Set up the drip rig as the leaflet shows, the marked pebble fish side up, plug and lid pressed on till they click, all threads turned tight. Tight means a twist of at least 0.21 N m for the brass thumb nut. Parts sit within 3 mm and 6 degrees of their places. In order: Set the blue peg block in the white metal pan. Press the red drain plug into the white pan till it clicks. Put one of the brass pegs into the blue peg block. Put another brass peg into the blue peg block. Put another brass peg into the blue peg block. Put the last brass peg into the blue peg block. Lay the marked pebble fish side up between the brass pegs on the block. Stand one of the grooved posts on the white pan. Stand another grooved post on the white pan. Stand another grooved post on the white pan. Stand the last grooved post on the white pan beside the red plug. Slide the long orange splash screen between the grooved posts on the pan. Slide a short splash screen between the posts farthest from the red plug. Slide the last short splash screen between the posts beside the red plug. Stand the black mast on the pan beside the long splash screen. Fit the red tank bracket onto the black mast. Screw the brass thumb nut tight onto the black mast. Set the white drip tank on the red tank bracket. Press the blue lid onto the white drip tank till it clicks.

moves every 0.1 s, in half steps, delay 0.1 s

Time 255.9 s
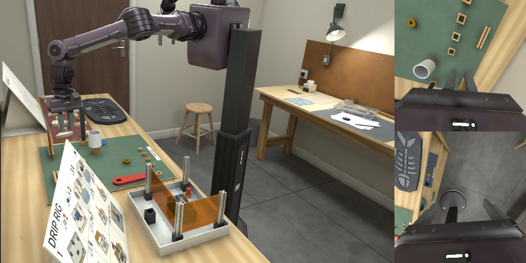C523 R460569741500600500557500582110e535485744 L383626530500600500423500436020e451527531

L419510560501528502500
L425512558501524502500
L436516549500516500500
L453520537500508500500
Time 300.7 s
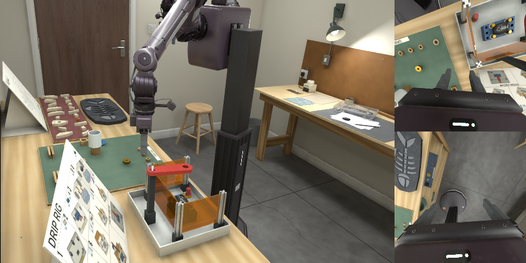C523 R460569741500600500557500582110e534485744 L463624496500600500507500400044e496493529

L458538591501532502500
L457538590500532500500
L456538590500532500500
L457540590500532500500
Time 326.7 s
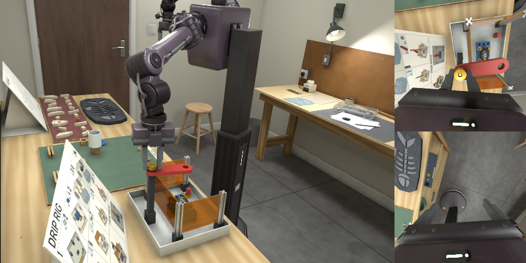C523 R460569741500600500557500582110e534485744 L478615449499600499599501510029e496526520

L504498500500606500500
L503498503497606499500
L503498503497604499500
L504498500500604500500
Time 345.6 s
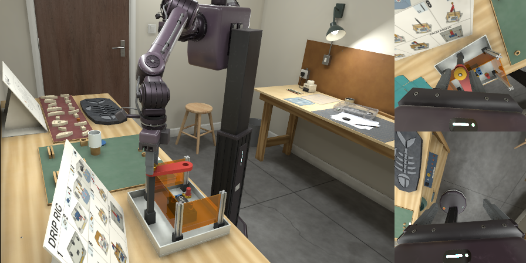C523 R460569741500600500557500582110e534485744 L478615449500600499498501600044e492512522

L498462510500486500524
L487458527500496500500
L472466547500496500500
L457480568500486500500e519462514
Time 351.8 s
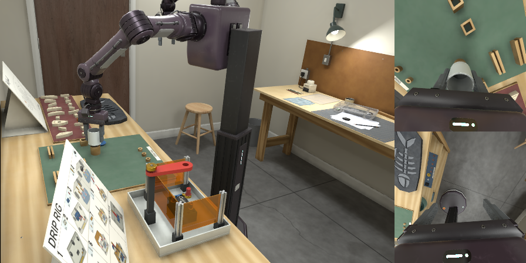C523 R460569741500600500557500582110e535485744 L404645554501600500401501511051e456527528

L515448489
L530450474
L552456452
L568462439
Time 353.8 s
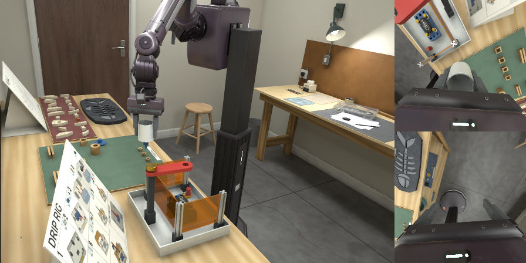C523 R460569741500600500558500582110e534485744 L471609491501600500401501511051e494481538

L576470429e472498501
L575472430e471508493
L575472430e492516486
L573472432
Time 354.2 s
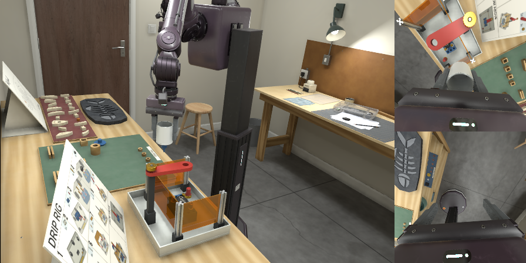C523 R460569741500600500557500582110e534485744 L488603475501600499401501511051e490482536

L568480439
L555494451
L539508468
L520516485
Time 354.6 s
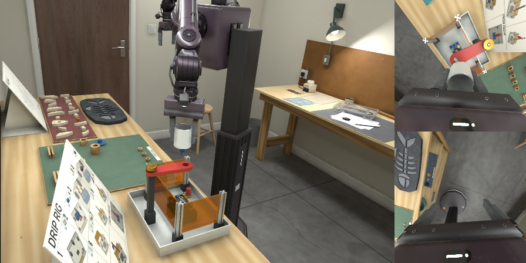C523 R461569741500600500558500582110e534485744 L501600462500600499401500511051e495488532

L507516495
hold
hold
hold
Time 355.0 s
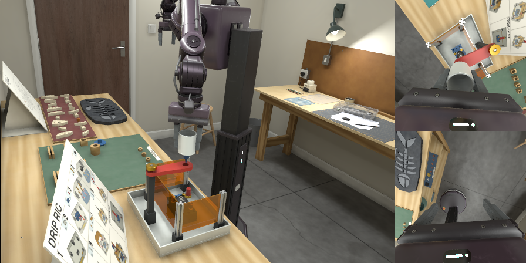C523 R460569741500600500557500582110e534485744 L502603461501600499401501511051e495490531

hold
hold
hold
L502500499
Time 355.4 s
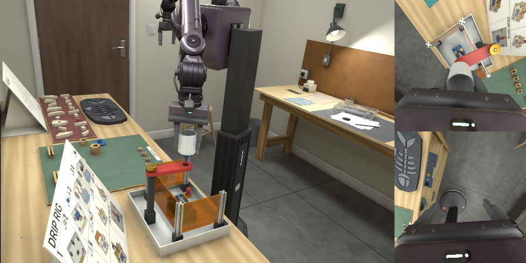C523 R460569741500600500558500582110e534485744 L502603461501600499401501511051e495490531

hold
L504500500
hold
hold
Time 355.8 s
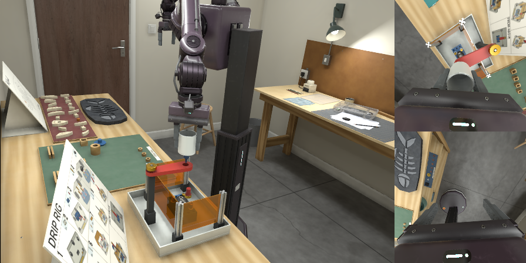C523 R460569741500600500557500582110e534485744 L502603461501600499401501511051e496490531

hold
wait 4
L503500501
L502502504
hold
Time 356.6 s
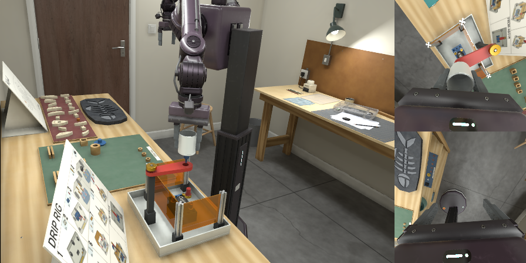C523 R460569741500600500557500582110e534485744 L502603461501600499401501511051e496490531

L503504501
L503506501
L503508501
L503508501
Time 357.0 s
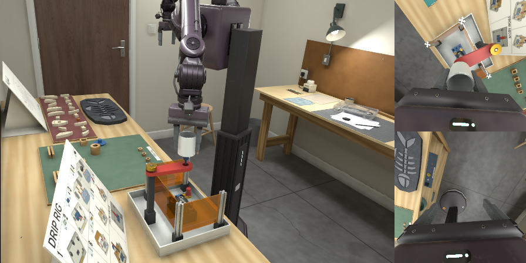C523 R460569741500600500557500582110e534485744 L502605461501600499401501511051e496491530

L503508501
L504506500
hold
hold
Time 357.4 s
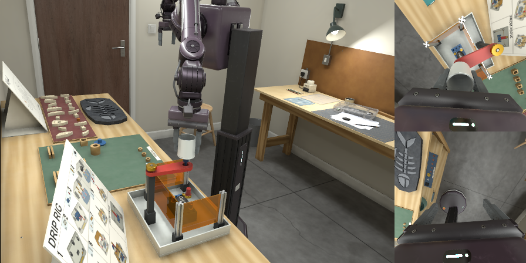C523 R460569741500600500557500582110e534485744 L502606461501600499401501511051e496492530

hold
L502516499e513514495
L502534499e519524490
L502534499e515524489
L504524498500500500517e508516492
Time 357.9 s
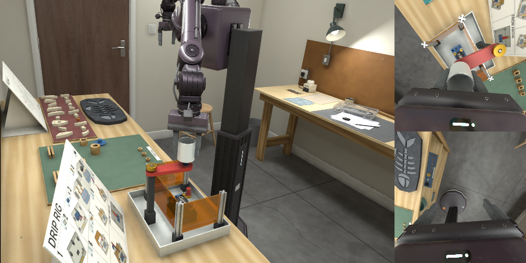C523 R460569741500600500558500582110e534485744 L502611461500600499401501511051e499496528

L503512501e505510496
hold
hold
hold
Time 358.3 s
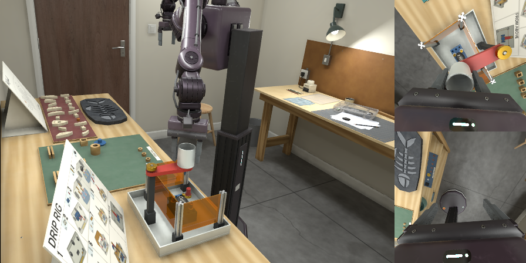C523 R460569741500600500557500582110e534485744 L502613461500600499401501511068e499497528

hold
hold
hold
hold
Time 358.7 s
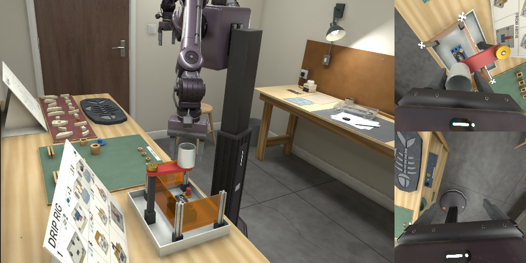C523 R460569741500600500558500582110e534485744 L502613461500600499401501511068e499497528

hold
L503480501
L503458501
L504438500
L502428504
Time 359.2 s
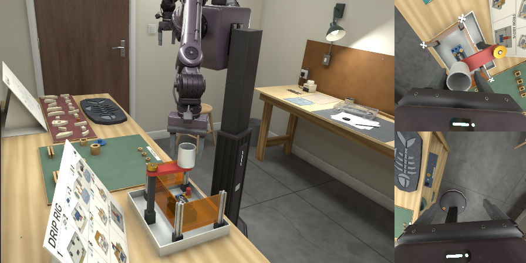C523 R460569741500600500557500582110e534485744 L502607461501600499401501511068e499492530

L492438516
L476460532500500500464
L460484549
L447502566e470462528
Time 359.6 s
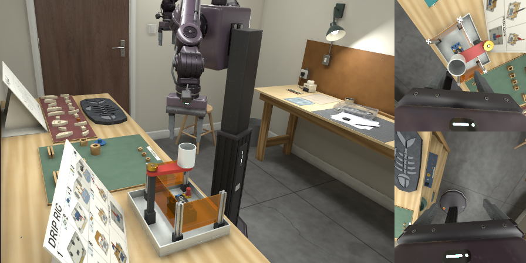C523 R460569741500600500558500582110e534485744 L498596466501600499401501511068e497482537

L440518575e458468524
L437528577e446476521
L437532577e434484519
L439532578e423490519
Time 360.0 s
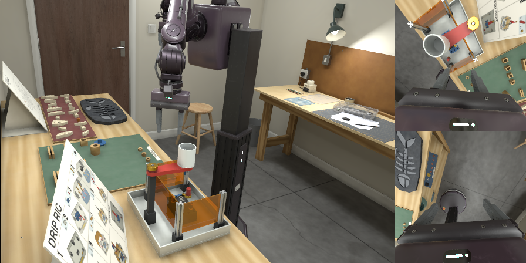C523 R460569741500600500558500582110e534485744 L484601482501600499401501511038e485476542

L439534578e420496521
L439534578e422502522
L439534578e443502520
L439534576
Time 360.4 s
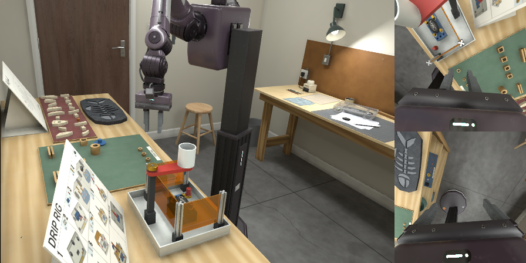C523 R460569741500600500558500582110e534485744 L469608499501600499401501511032e469476546

L439532576
L440532575
L439532576
L439534576
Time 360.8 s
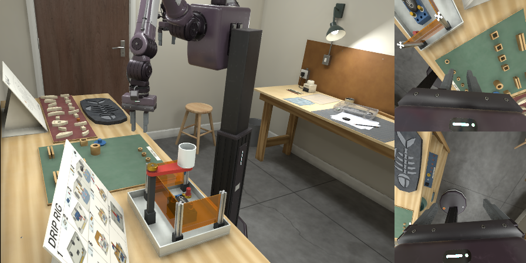C523 R460569741500600500558500582110e534485744 L455616516501600499401501511032e465477547

L439534576
L437532577501500502500
L437532577
L439532578
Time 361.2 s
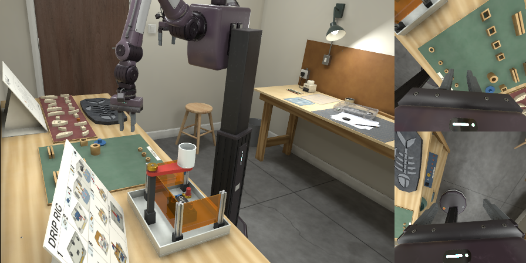C523 R460569741500600500557500582110e534485744 L440624533500600499401501511032e459482545

L439532576
L439532576
L439534576
L439534576
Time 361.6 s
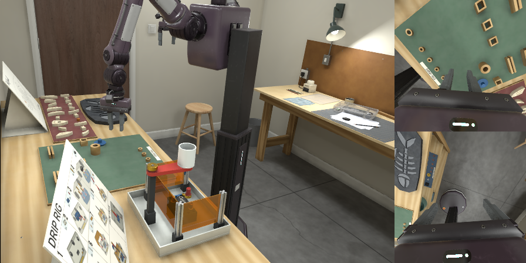C523 R460569741500600500558500582110e535485744 L426631550500600499401500511032e452493541

L437534577
L439536576
L443540572
L447546566
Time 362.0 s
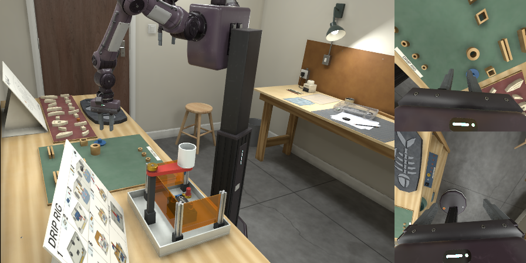C523 R460569741500600500557500582110e535485744 L412640566501600499401501511032e445513537

L461548551
L475546534
L488534518
L497522508
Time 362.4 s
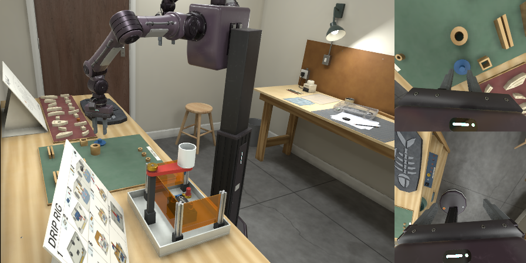C523 R460569741500600500557500582110e535485744 L404650576501600500401501510032e444534536

L503510501
hold
hold
hold
